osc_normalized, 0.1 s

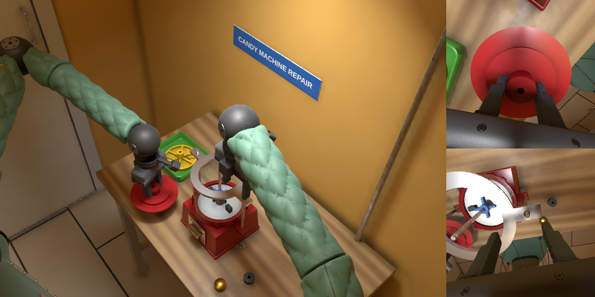R 653 -90 288, 0 0 -100, 5 -100 0, 59. L 558 183 87, 0 0 -100, -94 -34 0, 39. Base. Camera 206 -578 1121, 44 53 -73, 77 -63 1

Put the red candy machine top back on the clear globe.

[-0.128, -0.014, -0.040, 0.000, 0.002, 0.070, 0.09, -0.008, -0.020, 0.145, -0.003, -0.002, 0.079, 0.54, 0.000, 0.000, 0.000]
